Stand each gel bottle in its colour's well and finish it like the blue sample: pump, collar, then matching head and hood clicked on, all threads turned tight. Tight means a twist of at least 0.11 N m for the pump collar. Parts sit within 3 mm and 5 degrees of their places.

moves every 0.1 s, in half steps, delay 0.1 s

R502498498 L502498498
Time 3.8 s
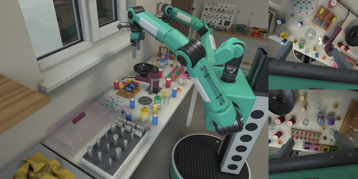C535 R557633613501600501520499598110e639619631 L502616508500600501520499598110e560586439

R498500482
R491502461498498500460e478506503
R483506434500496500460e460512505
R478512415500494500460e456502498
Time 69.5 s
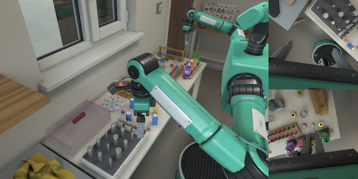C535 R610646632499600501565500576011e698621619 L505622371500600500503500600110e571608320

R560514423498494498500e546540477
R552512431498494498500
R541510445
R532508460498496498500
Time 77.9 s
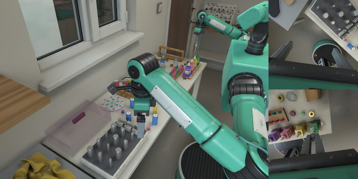C535 R630648633500600501555500584011e712633611 L505622371500600500503500600110e571608320

R523500484
R509500494
hold
hold
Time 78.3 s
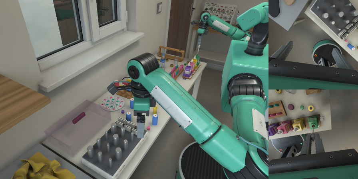C535 R633648630500600500554500584011e714634609 L505622371500600500503500600110e571608320

R502520500
R504542499e524492486
R504560501e529482483
R502566500e524486486
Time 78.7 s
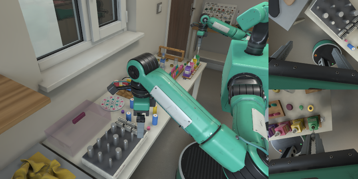C535 R633657631501600500554500584011e718632607 L505622371500600500503500600110e571608320

R502564500
R500556500500500502500
R500542500
R502530498
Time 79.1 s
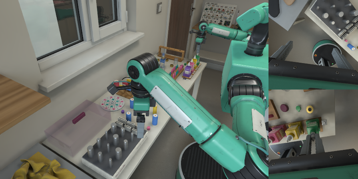C535 R633669631500600500554500584011e721631605 L505622371500600500503500600110e571608320

R503514497
hold
R502502500
hold
R502502500500500500513
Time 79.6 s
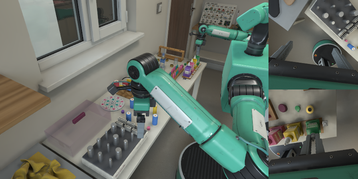C535 R633671631500600500553500584011e722631605 L505622371500600500503500600110e571608320

hold
hold
hold
R502496500
hold
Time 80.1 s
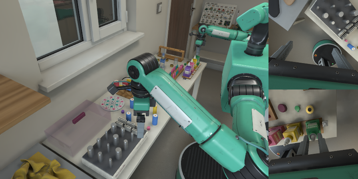C535 R633671631500600500553500585024e722631604 L505622371500600500503500600110e571608320

hold
hold
R500480500
R498460500500502500500
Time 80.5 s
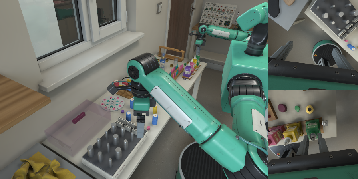C535 R633671631500600500554500584024e722631604 L505622371500600500503500600110e571608320

R485448507500506500500
R471452517500510500513
R455486527500518500500
R446526531500524500500
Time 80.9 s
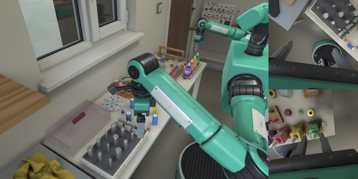C535 R627662634500600500560500580037e715628610 L505622371500600500503500600110e571608320

R457550526500522500500
R473552518500520500500
R488546509500516500500
R495536503500512500500
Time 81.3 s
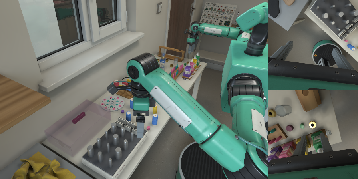C535 R619673639500600500572500570037e709625613 L505622371500600500503500600110e571608320

R500520500
R502506498500502502500
hold
R502498500
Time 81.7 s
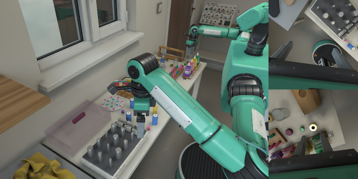C535 R619676639500600500574500567037e709625613 L505622371500600500503500600110e571608320

R502500500500498500500
R500516500500490500500
R498534498500484500500e494504501
R500550498500484500500e496506501
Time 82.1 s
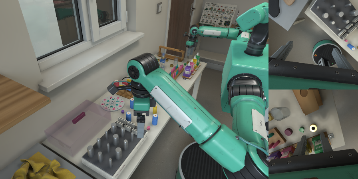C535 R619680639500600500569500572037e709625613 L505622371500600500503500600110e571608320

R500558500500486502500
R502558500
R502552500502498500500
R502538500
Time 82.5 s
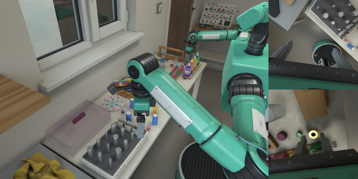C535 R619692639500600500564500576037e708625614 L505622371500600500503500600110e571608320

R502526498500500500500
R502512498
R502504500
hold
